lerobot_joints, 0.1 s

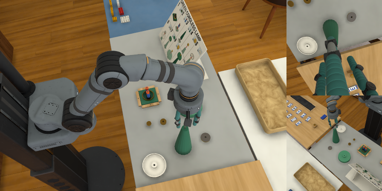R joints 30 -23 30 86 -21 76 -145, 588 -131 305, -1 0 -100, 90 44 0, 60. Torso joints 863. Camera 420 -563 1244, 2 53 -85, 98 -19 -10
{"j1.pos": 30.3, "j2.pos": -22.7, "j3.pos": 29.8, "j4.pos": 86.4, "j5.pos": -21.1, "j6.pos": 75.6, "j7.pos": -144.7, "grip.pos": 47, "t1.pos": 862.9}

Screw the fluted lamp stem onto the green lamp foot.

{"j1.pos": 30.9, "j2.pos": -23.6, "j3.pos": 32.7, "j4.pos": 90.2, "j5.pos": -18.3, "j6.pos": 67.4, "j7.pos": -141.7, "grip.pos": 47, "t1.pos": 862.8}
